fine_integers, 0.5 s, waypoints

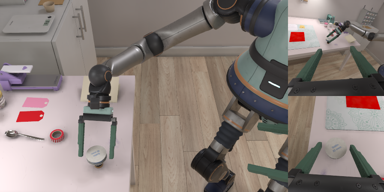R 602 -272 59, 52 43 -74, 65 -76 1, 80. L 442 99 290, 26 -92 -31, -88 -36 32, 80. Camera 841 189 760, -50 -53 -69, -71 70 -2
60214,-27183,5906,-25543,-9527,-9941,7990,44213,9895,29015,17932,-9280,10053,8000

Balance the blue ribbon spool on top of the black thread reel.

58817,-28611,9906,-25646,-9406,-9961,7990,44213,9897,29034,17929,-9281,10059,8000
